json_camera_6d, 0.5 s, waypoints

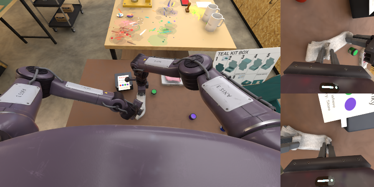R 8 2 806, 1 58 82, -3 -82 58, 7. L -11 96 746, 23 6 97, 46 -89 -5, 20. Base. Camera 740, 0 -45 -89
{"right": {"position": [0.008, 0.002, 0.806], "rotation": [-0.999, 0.031, -0.013, -0.033, -0.817, 0.576], "gripper": 0.007}, "left": {"position": [-0.011, 0.096, 0.746], "rotation": [-0.858, -0.459, 0.232, 0.460, -0.886, -0.050], "gripper": 0.020}, "base": [0.000, 0.000, 0.000]}

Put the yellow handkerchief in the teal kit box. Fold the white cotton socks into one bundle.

{"right": {"position": [0.008, 0.002, 0.806], "rotation": [-0.999, 0.031, -0.013, -0.032, -0.816, 0.577], "gripper": 0.007}, "left": {"position": [-0.011, 0.093, 0.737], "rotation": [-0.858, -0.458, 0.234, 0.464, -0.885, -0.032], "gripper": 0.023}, "base": [0.000, 0.000, 0.000]}
